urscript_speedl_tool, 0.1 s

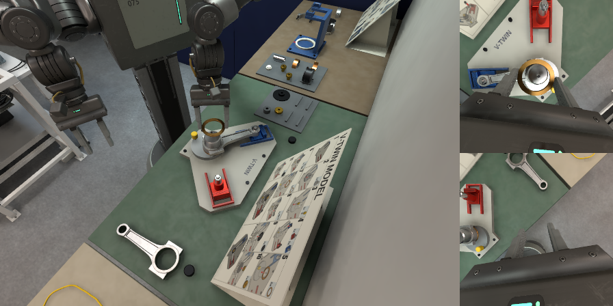R -358 503 400, 19 91 -36, -88 0 -47, 44. L -66 561 522, 1 95 -31, -100 0 -1, 72. Base. Camera 705, -2 81 59, 100 3 0

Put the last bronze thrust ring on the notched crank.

speedl(in_tool([0.000, 0.000, 0.000, 0.00, 0.00, 0.00]), a=5) # right
rq_move(153) # right
speedl(in_tool([0.003, 0.001, 0.014, 0.00, 0.00, 0.00]), a=5) # left
rq_move(111) # left
set_base([0.000, 0.000, 0.00])
